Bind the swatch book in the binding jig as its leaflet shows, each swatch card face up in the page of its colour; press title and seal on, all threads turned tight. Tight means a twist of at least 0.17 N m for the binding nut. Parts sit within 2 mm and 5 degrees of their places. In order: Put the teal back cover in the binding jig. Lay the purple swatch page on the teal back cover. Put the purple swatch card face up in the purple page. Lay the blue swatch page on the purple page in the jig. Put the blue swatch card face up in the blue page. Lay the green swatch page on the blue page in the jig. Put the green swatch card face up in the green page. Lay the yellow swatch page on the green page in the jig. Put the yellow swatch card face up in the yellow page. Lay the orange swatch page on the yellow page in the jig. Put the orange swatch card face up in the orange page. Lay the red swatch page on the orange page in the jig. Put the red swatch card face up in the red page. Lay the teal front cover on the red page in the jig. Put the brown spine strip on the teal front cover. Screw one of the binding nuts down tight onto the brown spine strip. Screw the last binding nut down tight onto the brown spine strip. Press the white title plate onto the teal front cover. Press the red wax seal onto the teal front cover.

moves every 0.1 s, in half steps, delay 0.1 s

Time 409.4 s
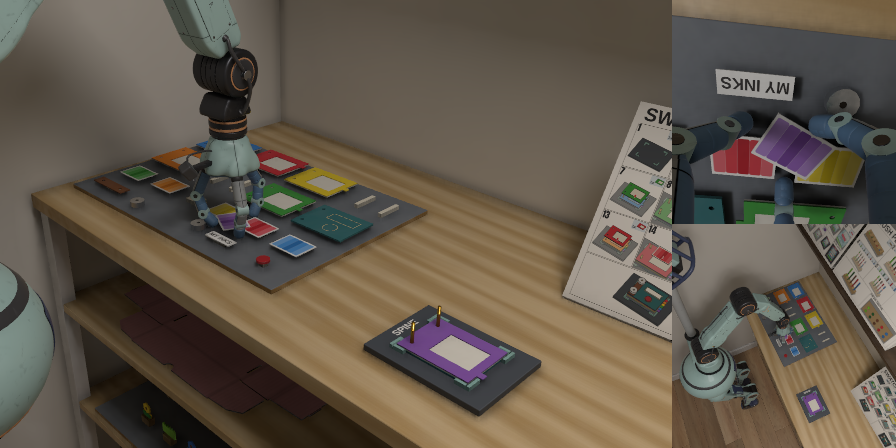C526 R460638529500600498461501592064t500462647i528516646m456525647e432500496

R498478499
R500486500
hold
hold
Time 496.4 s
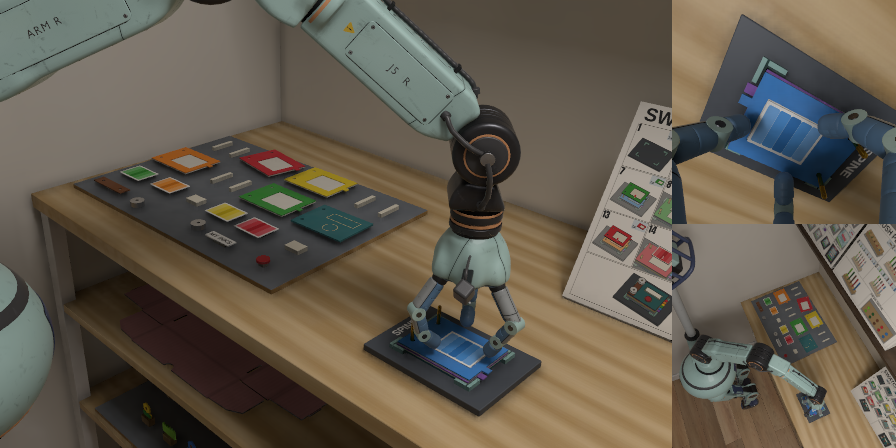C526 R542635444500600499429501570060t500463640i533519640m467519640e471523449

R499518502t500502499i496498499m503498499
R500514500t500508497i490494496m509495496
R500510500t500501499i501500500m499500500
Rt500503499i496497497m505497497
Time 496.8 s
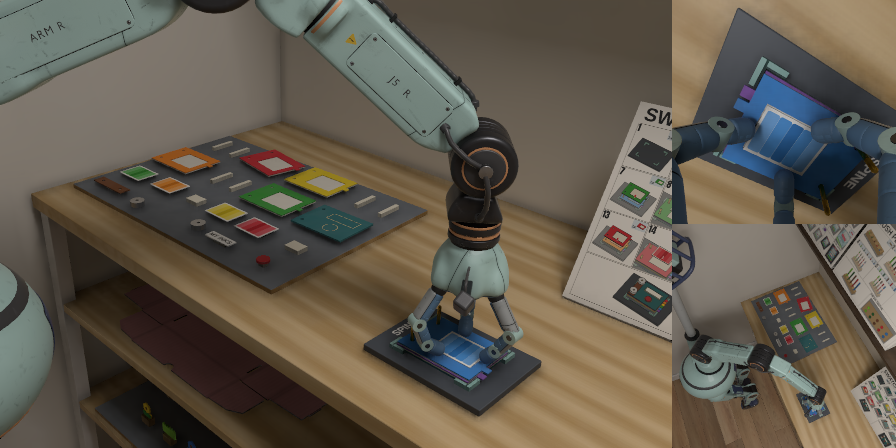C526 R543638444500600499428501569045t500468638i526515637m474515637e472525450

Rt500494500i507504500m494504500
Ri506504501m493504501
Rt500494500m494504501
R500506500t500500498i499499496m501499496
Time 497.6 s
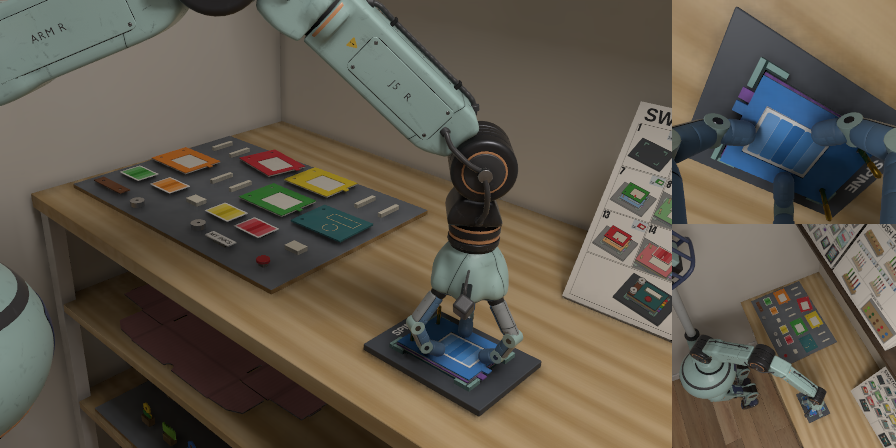C526 R543639444500600499428501569049t500468634i528516634m472516634e472526449

Ri500500501
R500504500
hold
Ri500501500
R500500500
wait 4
Ri500500501
Rt500498502i502501502m498501502
Rt500496504i503502503m496502503
Rt500496503i504502503
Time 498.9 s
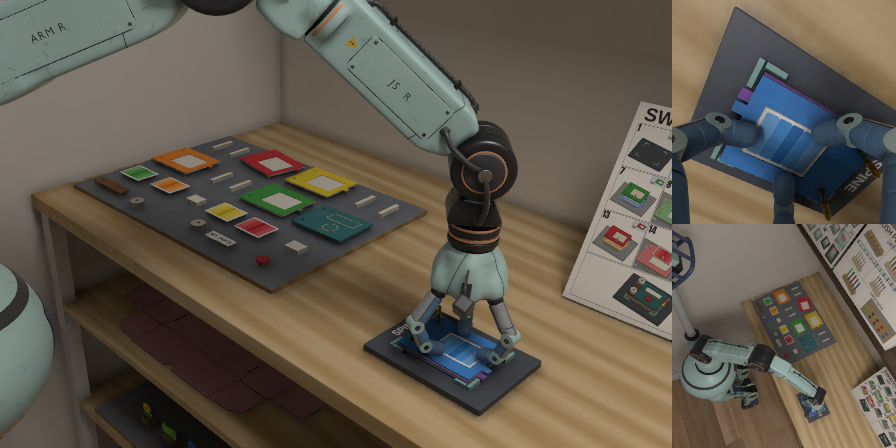C526 R542639444500600499428501569047t500469633i528516635m473516634e472525449

Ri504502503m496503503
R500504500i504502503m496503503
Ri505502503m495503503
hold
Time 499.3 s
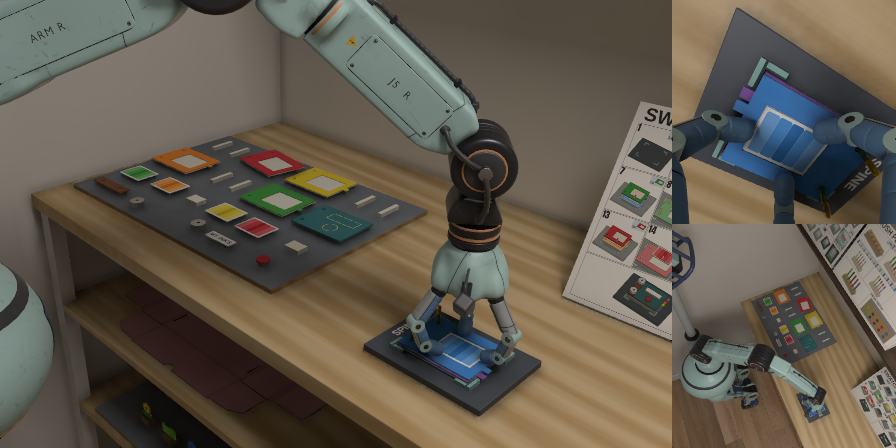C526 R543638444500600499428501569052t500465636i529517636m471517636e472525449

Ri505502502m495503502
R500502500m495503502
R499496502i505502502m495503502
R498488501t500499501
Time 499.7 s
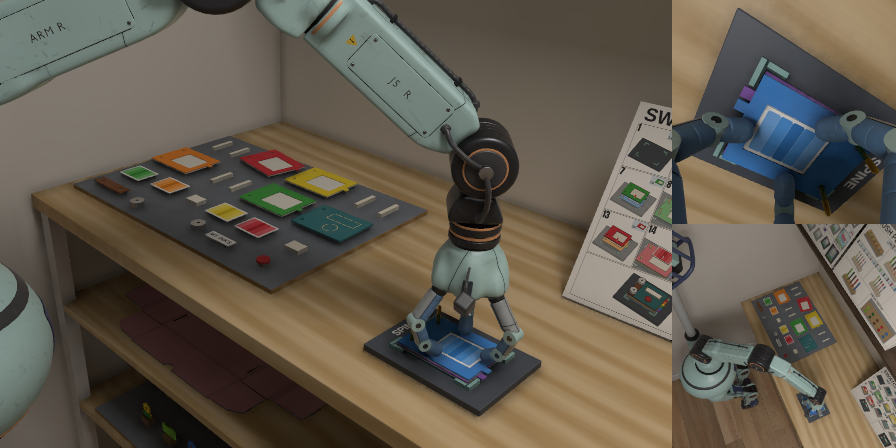C526 R543638444500600499428500569057t500465636i532518638m468519638e472525449

R498484499i501500500m498500500
R500484500i498499499m502498499
R502490501
Ri497499499m503499499
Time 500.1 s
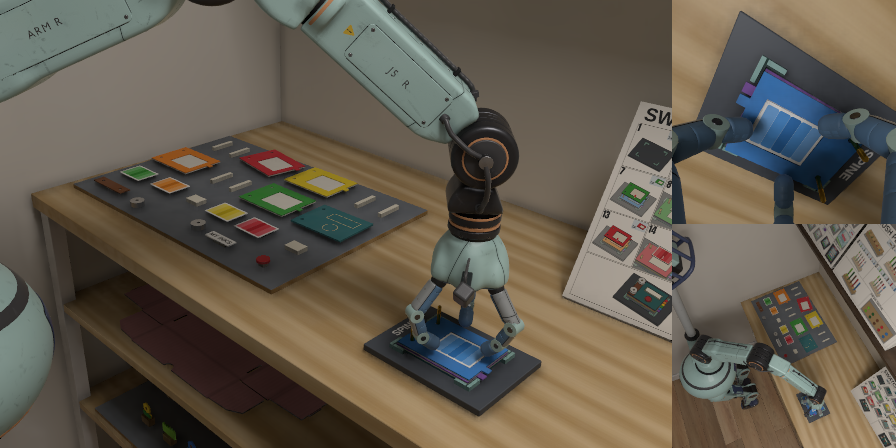C526 R542635444500600499428501569059t500464637i533519638m466519638e471523450

Rm502499499
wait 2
Rm497502504
Rm491505503
Rm490506503
Rm490506503
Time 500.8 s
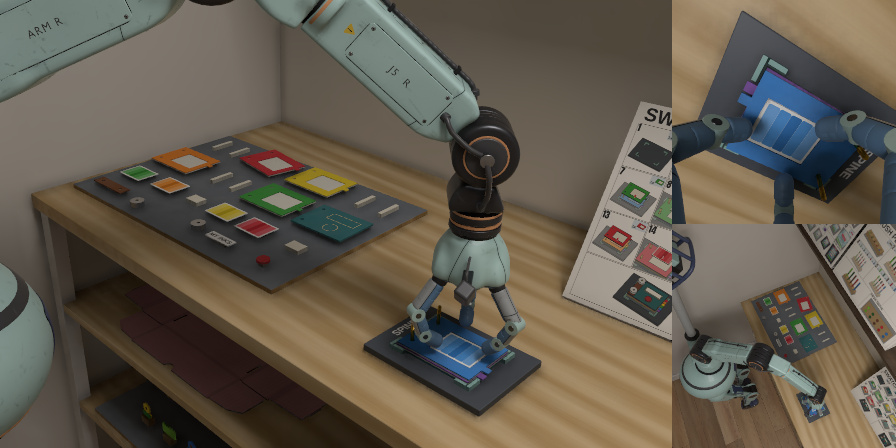C526 R543635444500600499428501569059t500464637i531518638m466520640e471523450

Rm492504502
Rm494504502
Rm494503502
Rm495503502
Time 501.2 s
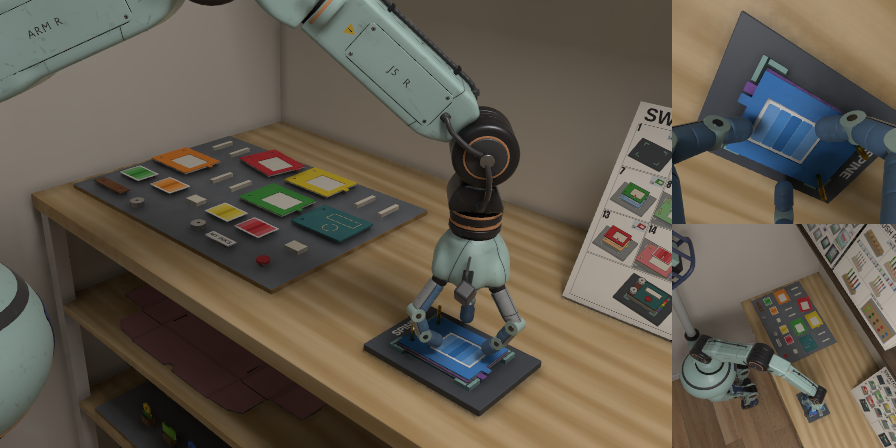C526 R543635444500600499428501569067t500464637i531518638m455526643e471523450

Rm495503502
Rm495503502
Rm495503501
Rm494503501
R500498500m494503501
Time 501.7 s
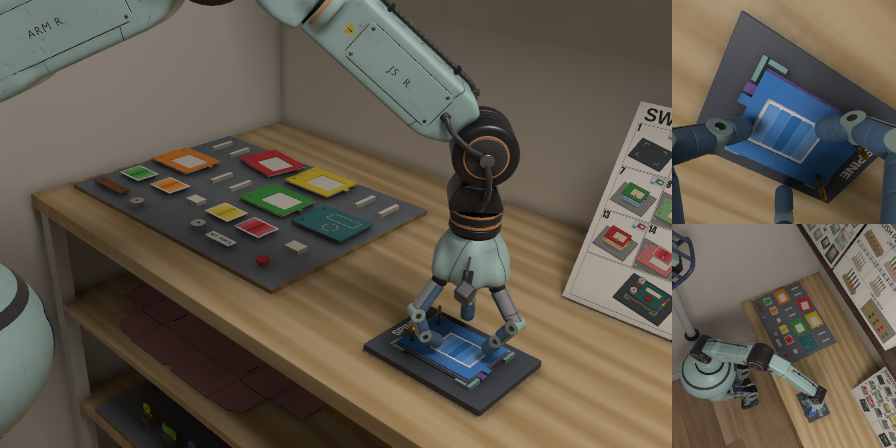C526 R543635444500600499428501569073t500464637i531518638m447531646e471523450

R500482500m494503501
R497466503m495503500
R484458521500502500500m494504500
R470460542502504501500m494504500
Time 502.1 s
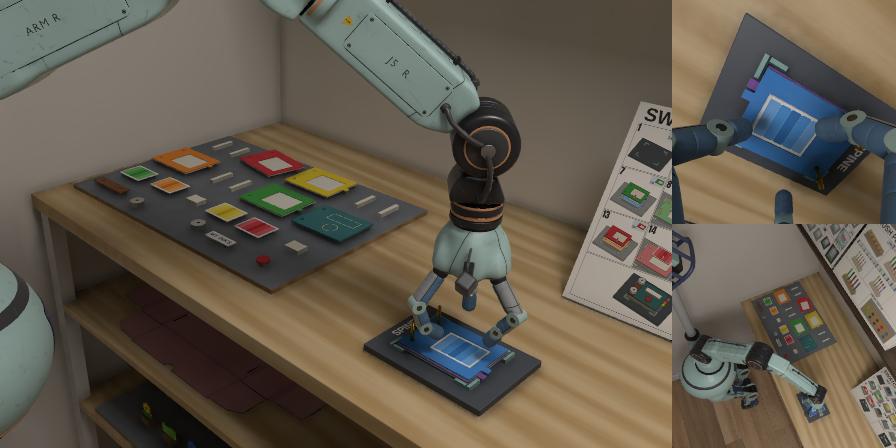C526 R542631444500600499428501569078t500464637i531518638m440534647e470521450

R455476567502508501500m495503500
R446492583502512501500m494503499
R443500588502512501500m494503499
R440500591502512501500m494503499
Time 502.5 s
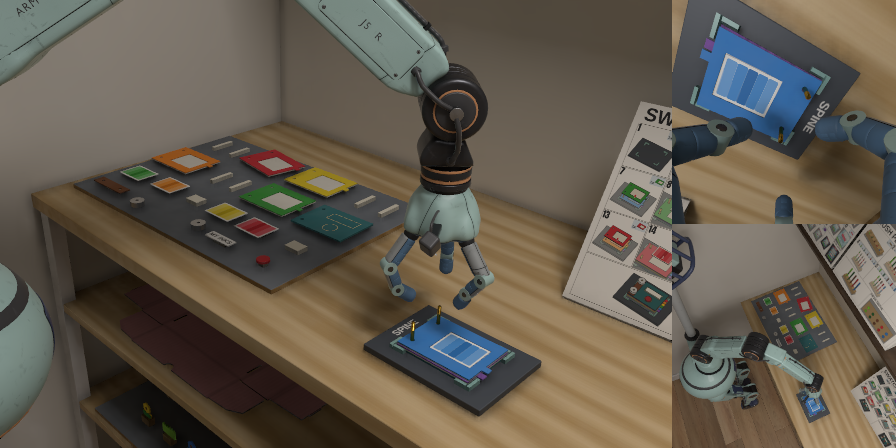C526 R533626457500600500432500574083t500464637i531518638m433538646e463511457

R438500591502512501500m495503499
R439502589502512501500m495503498
R441504588502512501500m495503498
R441504588502512499500
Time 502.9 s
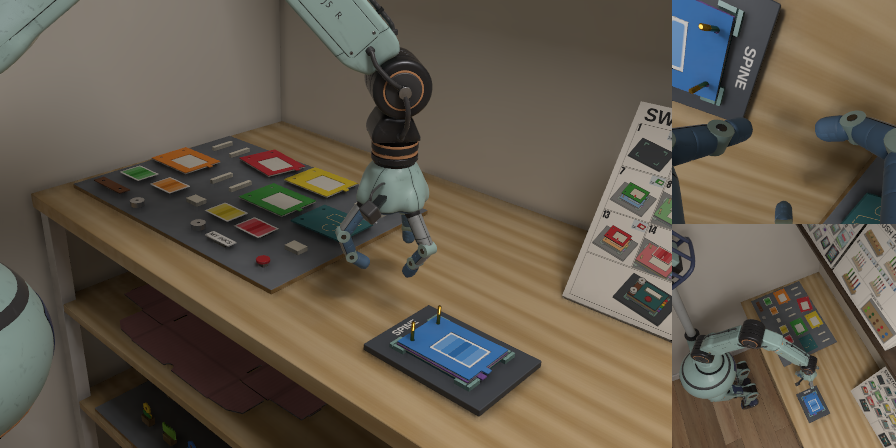C526 R520626477501600500440500580089t500464637i531518638m426542645e456504466

R440504590502512499500
R440506590502512501500
R440508590502512501500
R440508590504512501500
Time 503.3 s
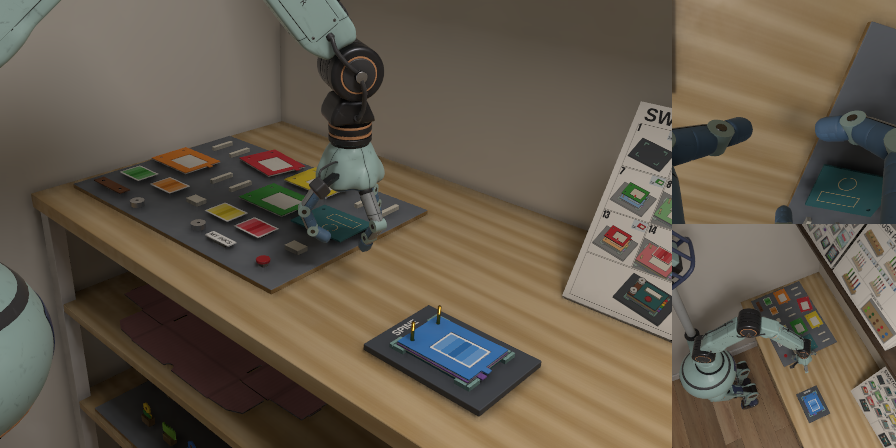C526 R506627497502600501447500585092t500464637i531518638m423544643e449501476

R441508588504512501500
R441508588502512501500
R440508590502512501500
R438510591502512501500
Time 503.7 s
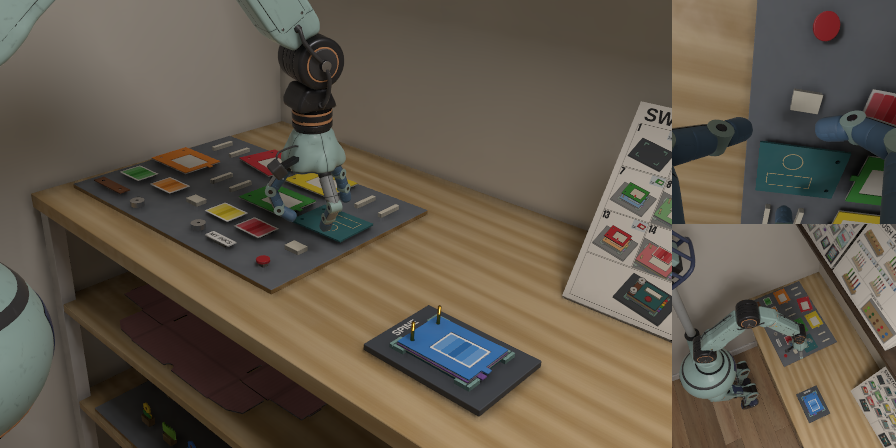C526 R493629516502600502456499590092t500464637i531518638m423544643e443500485

R439510587502512499500
R442510586504512499500
R447508581504510501500
R454506570502510501500
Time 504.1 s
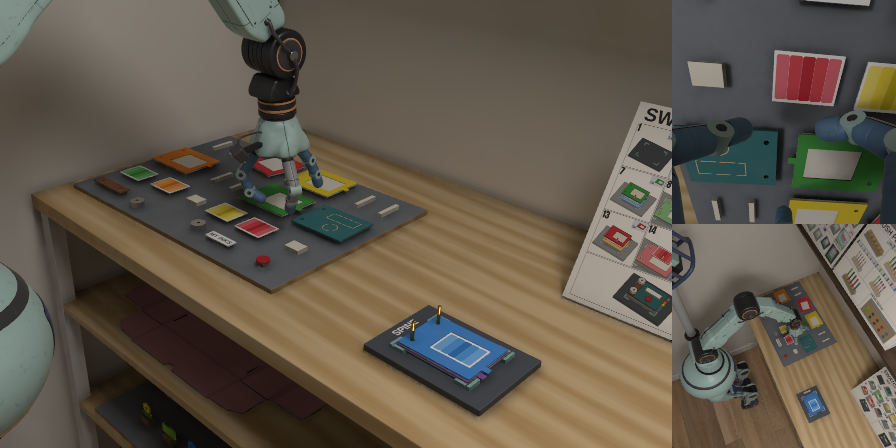C526 R479631535504600503464499593092t500464637i531518638m423544643e437502494

R465506553502508501500
R475504537502504501500
R487502519502502501500
R494500507
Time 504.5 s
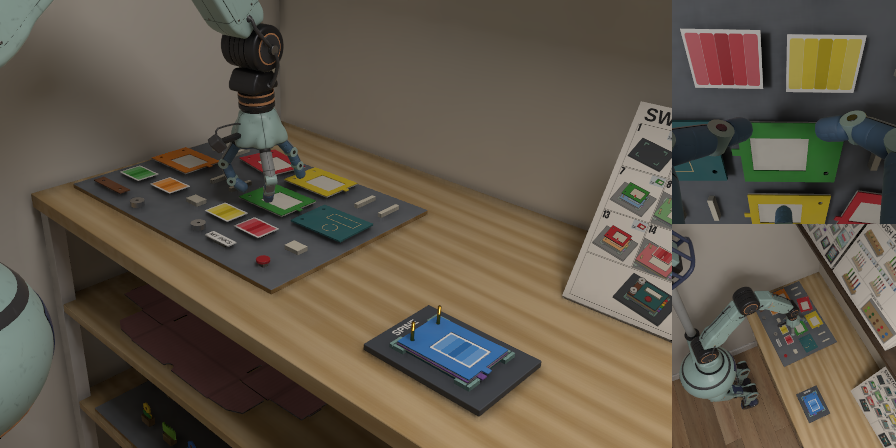C526 R471632548504600503470498595092t500464637i531518638m423544643e433504500

hold
hold
hold
R502518501
R504534501
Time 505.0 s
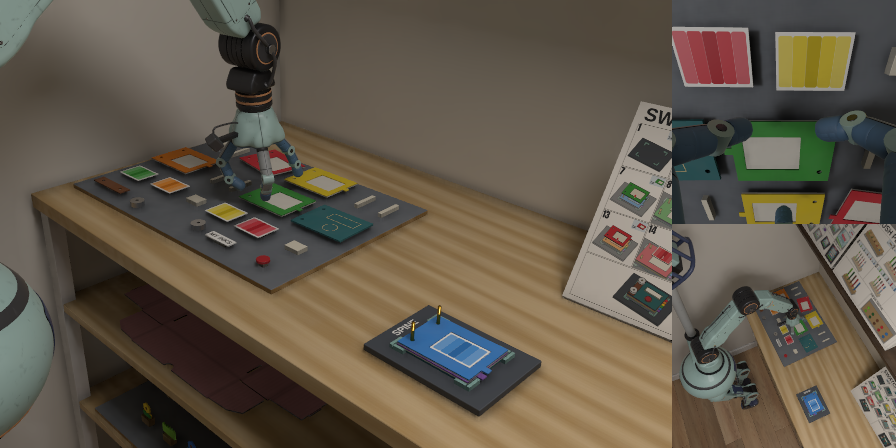C526 R471632548504600504470498595092t500464637i531518638m423544643e433504501

R504538501
R502532501500498500500
R502522501
R502512501
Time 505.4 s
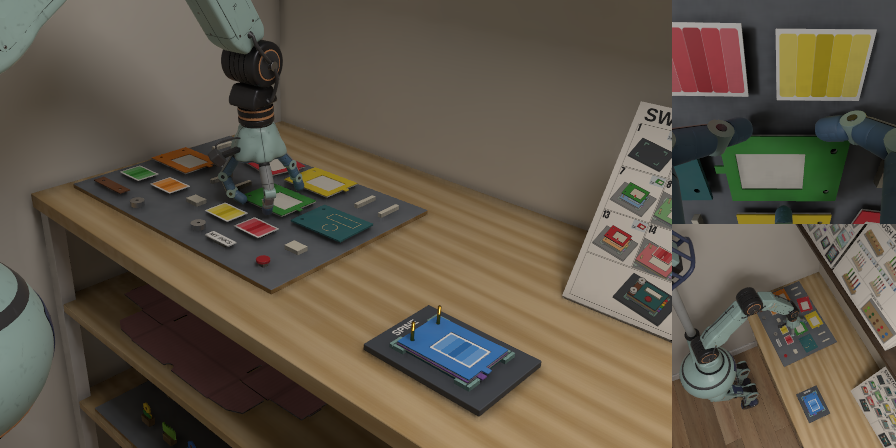C526 R471640549503600503470498595092t500464637i531518638m423544643e435509504

R500504500
hold
hold
Rm507496503
hold
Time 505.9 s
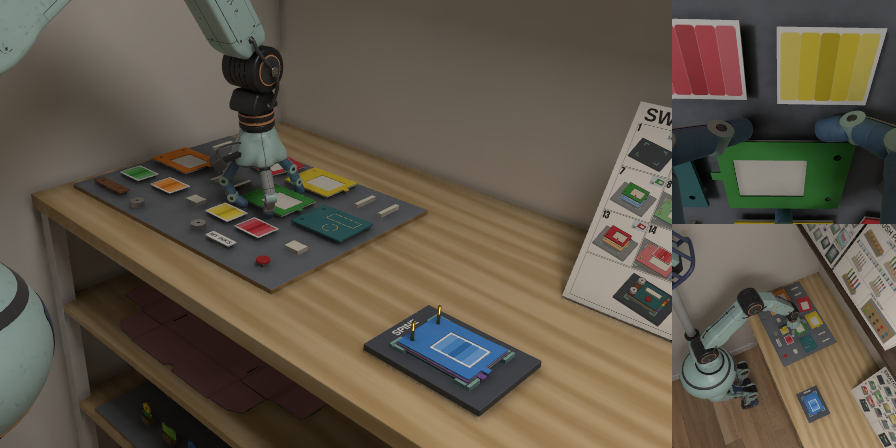C526 R471641549504600504469498595091t500464637i531518637m423544643e436510504

Ri501500500m507496502
Rm506497501
Rm507497501
Rm509496502
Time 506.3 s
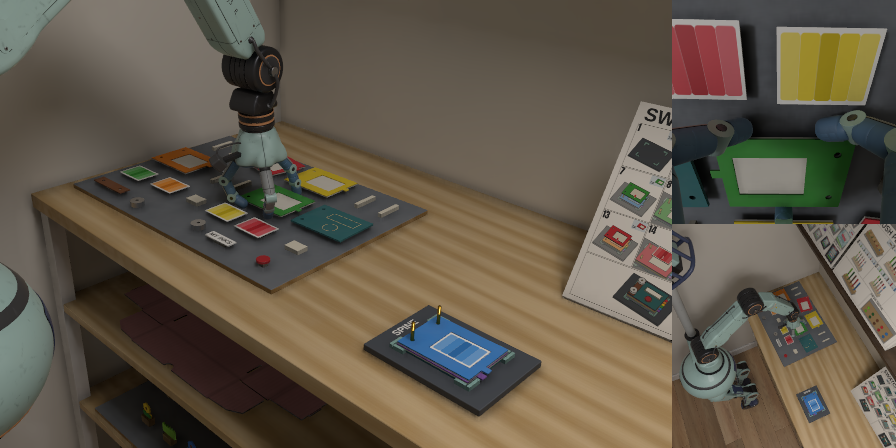C526 R471641549504600504469498595086t500464637i531518637m430540645e436510504

hold
hold
Rm502498502
Rm504496503
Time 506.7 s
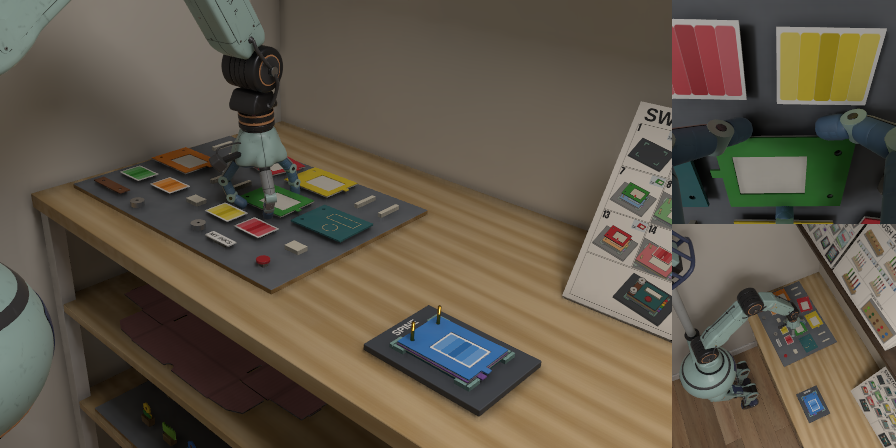C526 R471641549504600504469498595085t500464637i532517637m432540645e436510504

Rm506494504
Rm509492504
Rm511490504
R500496500
R500488500
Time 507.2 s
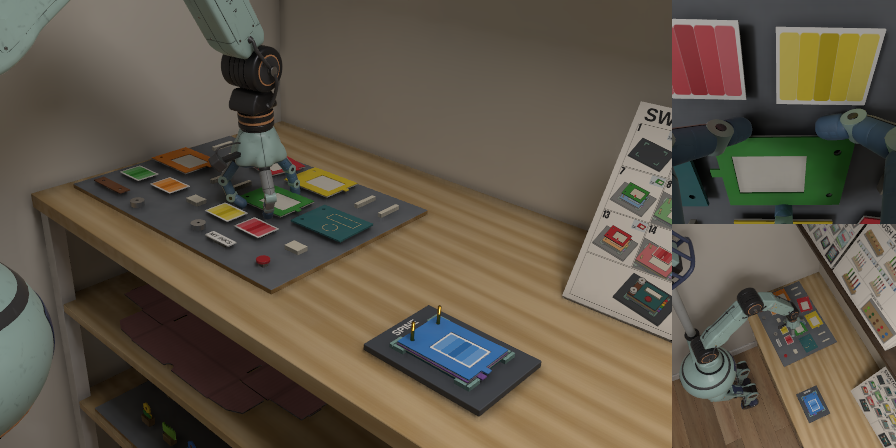C526 R471641549504600504469497595086t500463638i533517637m432539647e436510504

R500480500
R500476500
R500484500
hold
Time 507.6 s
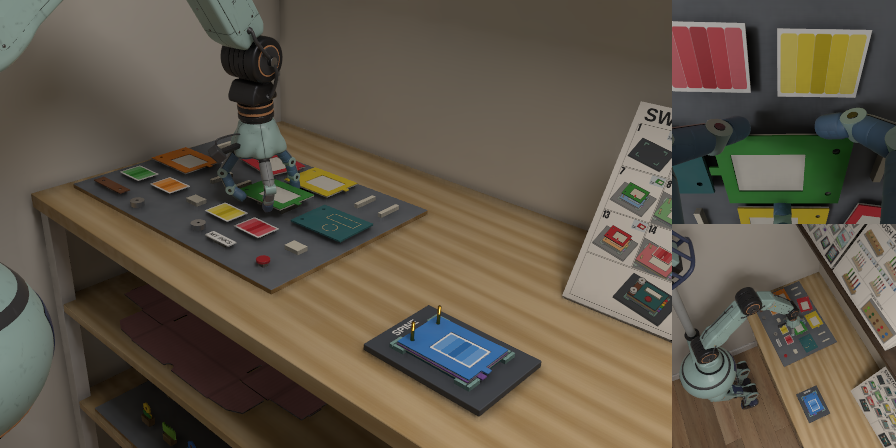C526 R471637549504600504469498595086t500462638i533516637m432537647e435507503

hold
hold
R500496500
R500492500
R500486500
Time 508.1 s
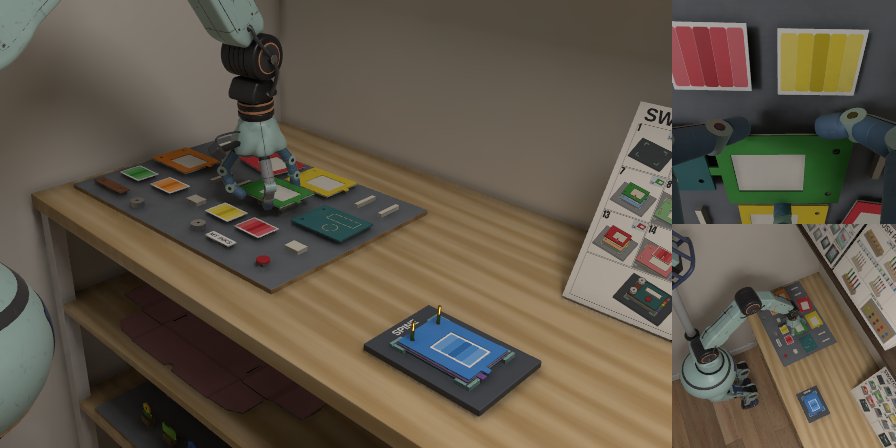C526 R471636549504600504469498595086t500462638i533516637m432537647e434507502

R502480499
R508466488
R516454471
R532464444498502499500
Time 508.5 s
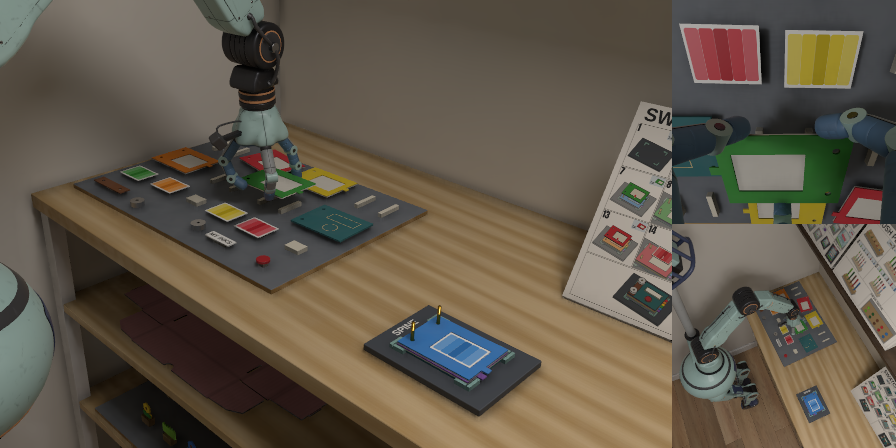C526 R472630547504600504469498595086t500462638i533516637m432537647e433504500

R546482421
R552494408
R554498407
R555500405500502500500
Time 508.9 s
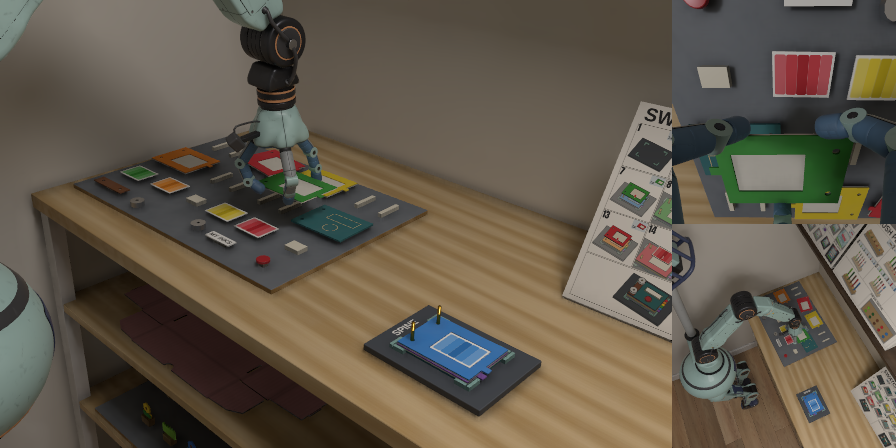C526 R482626530504600503470498595086t500462638i533516637m432537647e436498491

R555500405
R553500405
R555500405499502498500
R555500405
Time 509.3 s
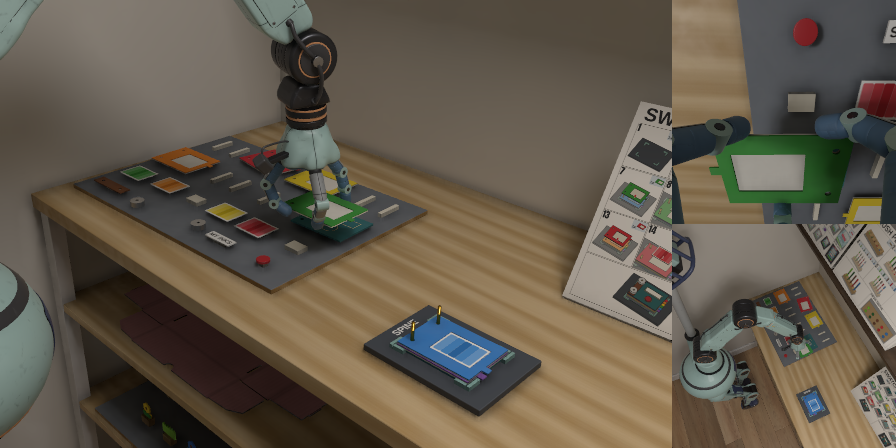C526 R495626509504600504471497596086t500462638i533516637m432537647e441497481

R552500406
R555500405
R555500405
R552500406498502499500
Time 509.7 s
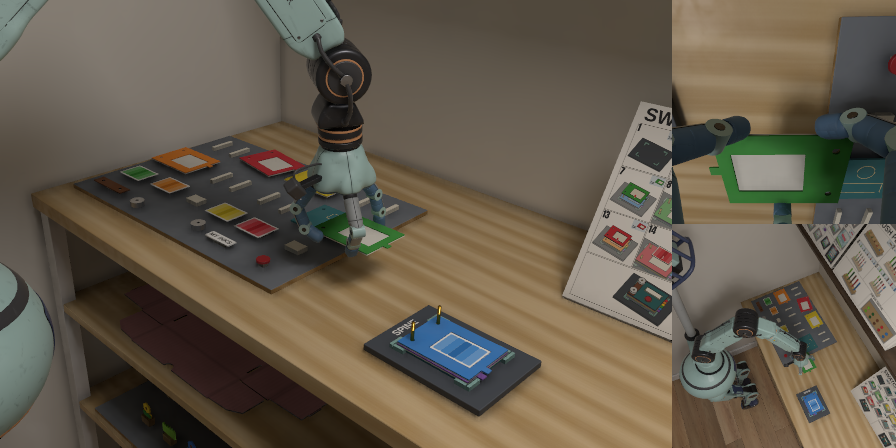C526 R507626488504600504471497596086t500462638i533516637m432537647e447498472

R552500406
R555500405
R553500405499502498500
R553500405
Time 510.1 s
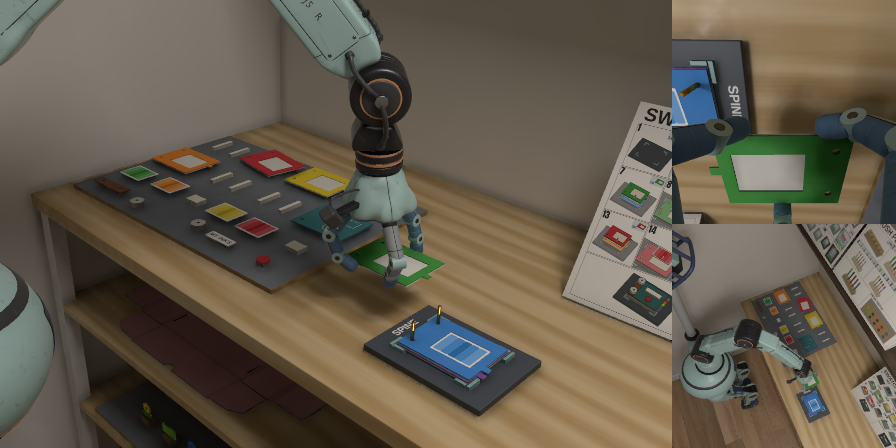C526 R519626467504600504472497596086t500462638i533516637m432537647e454501462

R552500408
R548500416
R543500425498502499500
R532500442
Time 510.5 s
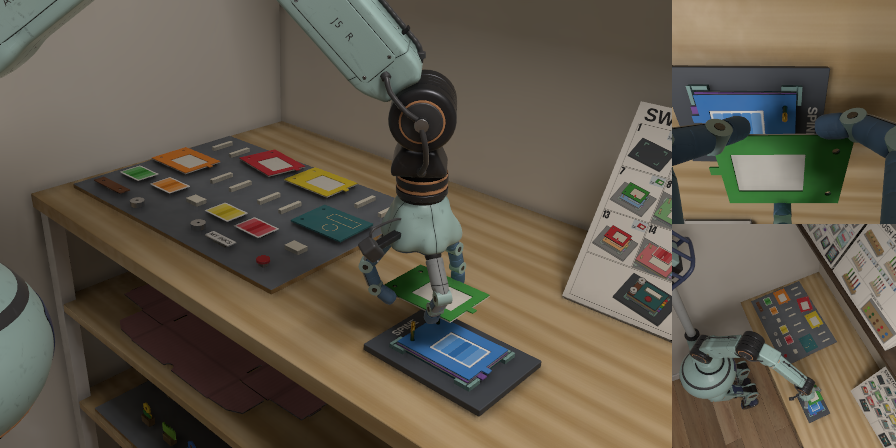C526 R530626448505600504473497596086t500462638i533516637m432537647e460506452

R524500459
R512500478
hold
hold
